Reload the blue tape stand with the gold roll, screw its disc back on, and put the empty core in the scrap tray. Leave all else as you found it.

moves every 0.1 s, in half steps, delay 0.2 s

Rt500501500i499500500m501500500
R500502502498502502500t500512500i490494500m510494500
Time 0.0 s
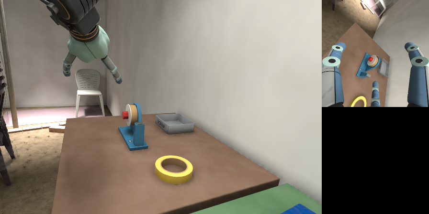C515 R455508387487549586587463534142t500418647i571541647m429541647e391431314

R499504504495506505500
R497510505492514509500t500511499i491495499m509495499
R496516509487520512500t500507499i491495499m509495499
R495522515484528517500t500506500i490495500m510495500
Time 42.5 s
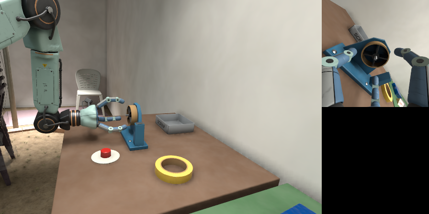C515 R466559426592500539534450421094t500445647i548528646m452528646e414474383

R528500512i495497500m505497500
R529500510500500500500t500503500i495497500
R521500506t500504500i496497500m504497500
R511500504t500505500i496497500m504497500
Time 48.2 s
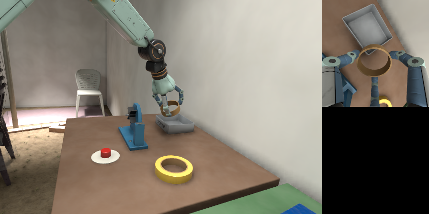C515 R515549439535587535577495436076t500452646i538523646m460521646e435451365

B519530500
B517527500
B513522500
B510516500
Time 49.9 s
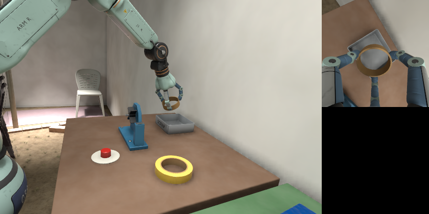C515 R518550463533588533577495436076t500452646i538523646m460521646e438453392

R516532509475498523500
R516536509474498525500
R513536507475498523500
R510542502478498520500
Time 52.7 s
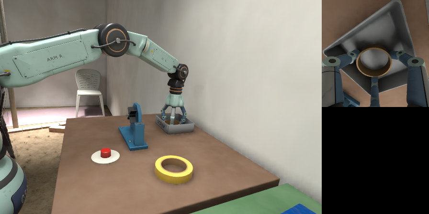C515 R522577464500600500579500439076t500452646i537523646m459521646e458489410

hold
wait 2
R500500498t501506500i492495499m508495499
R500496498t500501500i500500501m500500501
R500486500t500498500i502501500m498501500
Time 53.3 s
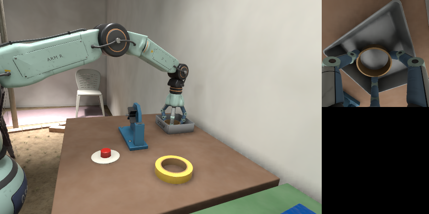C515 R522577464500600500579500439076t500452646i538523646m459521647e458489410

R500474500t500496500i503502500m497502500
R500454500t500495500i504502500m496502500
R500440500i503502500m497502500
R500448500t500500499i504502500m498502500
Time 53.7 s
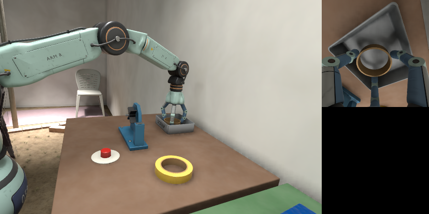C515 R522572464500600500579500439082t500448647i540525646m457522647e458488410

R500462500t500501500i503501500m499502500
R500482500
hold
Ri501500500
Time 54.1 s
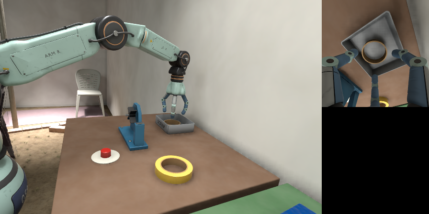C515 R522562464500600500579500439088t500447646i544526647m454525647e456484409

R500500500m500501500
Rt500494500i506503500m495504500
R499496494502500498500t500483500i516509500m485510500
R501494484503500496500t500482500i518510500m483510499
R500490469506498493500t500486500
R501488455508498489500
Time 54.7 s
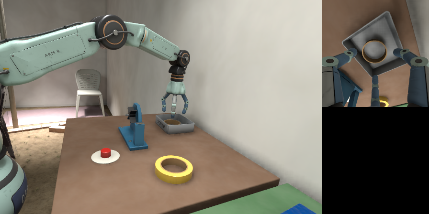C515 R522562463500600501579500439101t500441647i550529647m449529647e456482408

R499486436511498486500
R494488421512498480500m499501500
R490488410513500476500
R490490406513500474500
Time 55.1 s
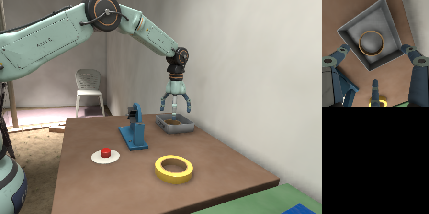C515 R523560454508599507580498440130t500427647i563537647m437536646e451469400

R491492404512500472500
R490494408510502471500
R490496420507502475500
R490496437506502479500
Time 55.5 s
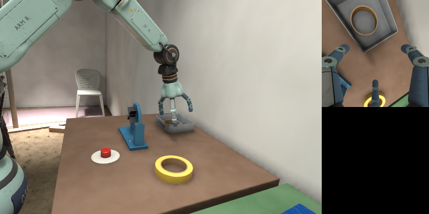C515 R521557434528595517579488439131t500427647i563537647m437537646e440451385

R493498456503502484500
R496498471500500490500
R499500485501500494500
hold
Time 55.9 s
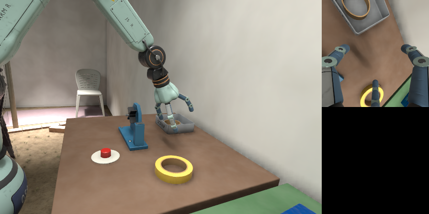C515 R520555420543588521575478437131t500427647i563537647m437537646e432444377

hold
hold
hold
hold
B498497500
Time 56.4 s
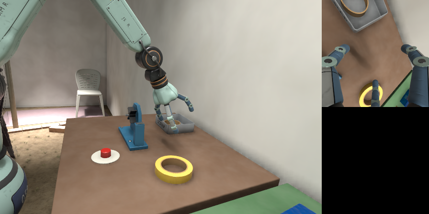C515 R520555418545586522574477437131t500427647i563537647m437537646e432443377

B494491500
B490484500
R499498496500500500500 B487479500
B484474500
B481470500
